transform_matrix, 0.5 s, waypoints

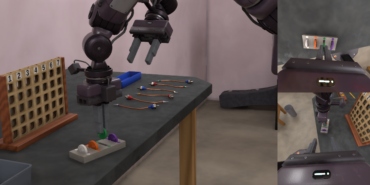R 476 170 210, 0 71 -71, 100 0 0, 48. L 486 351 63, 0 0 -100, -23 -97 0, 5. Camera -172 1236 439, 51 -82 -25, -86 -52 -3
right matrix: 0.002 1.000 0.002 0.476 0.707 -0.003 0.708 0.170 0.708 0.000 -0.707 0.210; gripper: 0.048
left matrix: 0.974 -0.225 -0.004 0.486 -0.225 -0.974 -0.003 0.351 -0.003 0.004 -1.000 0.063; gripper: 0.005

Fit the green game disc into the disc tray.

right matrix: 0.002 1.000 0.002 0.476 0.706 -0.003 0.708 0.170 0.708 0.000 -0.706 0.210
left matrix: 0.976 -0.216 -0.009 0.485 -0.216 -0.976 0.004 0.352 -0.009 -0.002 -1.000 0.050; gripper: 0.000
